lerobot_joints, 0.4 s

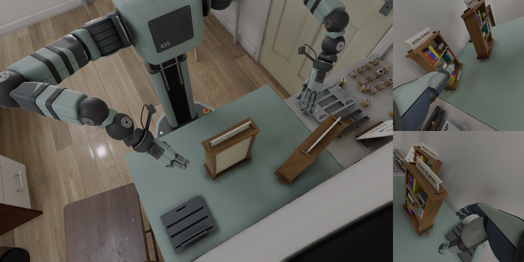R joints 118 64 63 122 42 3 -44, 471 -173 248, -8 32 -94, 95 31 2, 67, tips 13 -1 105, 20 79 106, 5 79 106, -8 34 55. L joints 67 82 103 93 50 -24 -102, 438 365 143, -17 -25 -95, -82 57 -1, 25, tips 46 -87 63, 23 -121 81, 4 -129 86, -15 -122 82. Torso joints 778. Base. Camera 748 -182 891, -44 14 -89, 46 88 -9
{"right_j1.pos": 117.6, "right_j2.pos": 64.2, "right_j3.pos": 63.1, "right_j4.pos": 122.1, "right_j5.pos": 41.8, "right_j6.pos": 3.1, "right_j7.pos": -43.9, "right_grip.pos": 84, "right_thumb_x.pos": 12.5, "right_thumb_y.pos": -1.4, "right_thumb_z.pos": 104.8, "right_index_x.pos": 19.7, "right_index_y.pos": 78.7, "right_index_z.pos": 105.8, "right_middle_x.pos": 4.9, "right_middle_y.pos": 78.6, "right_middle_z.pos": 105.8, "right_ring_x.pos": -8.2, "right_ring_y.pos": 34.0, "right_ring_z.pos": 55.0, "left_j1.pos": 67.2, "left_j2.pos": 81.5, "left_j3.pos": 103.0, "left_j4.pos": 93.2, "left_j5.pos": 50.4, "left_j6.pos": -24.4, "left_j7.pos": -102.5, "left_grip.pos": 31, "left_thumb_x.pos": 46.2, "left_thumb_y.pos": -87.0, "left_thumb_z.pos": 62.7, "left_index_x.pos": 22.7, "left_index_y.pos": -120.7, "left_index_z.pos": 81.1, "left_middle_x.pos": 3.9, "left_middle_y.pos": -128.8, "left_middle_z.pos": 85.9, "left_ring_x.pos": -15.0, "left_ring_y.pos": -121.6, "left_ring_z.pos": 82.0, "t1.pos": 777.6, "forward.pos": 0.0, "left.pos": 0.0, "turn_left.pos": 0.0}

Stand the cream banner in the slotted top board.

{"right_j1.pos": 115.4, "right_j2.pos": 77.1, "right_j3.pos": 55.8, "right_j4.pos": 111.8, "right_j5.pos": 38.8, "right_j6.pos": -12.1, "right_j7.pos": -72.9, "right_grip.pos": 87, "right_thumb_x.pos": 12.6, "right_thumb_y.pos": -2.9, "right_thumb_z.pos": 104.7, "right_index_x.pos": 19.6, "right_index_y.pos": 79.8, "right_index_z.pos": 105.7, "right_middle_x.pos": 4.9, "right_middle_y.pos": 81.1, "right_middle_z.pos": 105.8, "right_ring_x.pos": -8.2, "right_ring_y.pos": 33.8, "right_ring_z.pos": 54.9, "left_j1.pos": 67.2, "left_j2.pos": 81.4, "left_j3.pos": 102.9, "left_j4.pos": 93.1, "left_j5.pos": 50.4, "left_j6.pos": -24.4, "left_j7.pos": -102.5, "left_grip.pos": 31, "left_thumb_x.pos": 47.0, "left_thumb_y.pos": -87.0, "left_thumb_z.pos": 62.6, "left_index_x.pos": 23.0, "left_index_y.pos": -120.3, "left_index_z.pos": 81.1, "left_middle_x.pos": 3.9, "left_middle_y.pos": -128.9, "left_middle_z.pos": 85.7, "left_ring_x.pos": -15.3, "left_ring_y.pos": -121.7, "left_ring_z.pos": 81.7, "t1.pos": 777.7, "forward.pos": 0.0, "left.pos": 0.2, "turn_left.pos": 0.0}
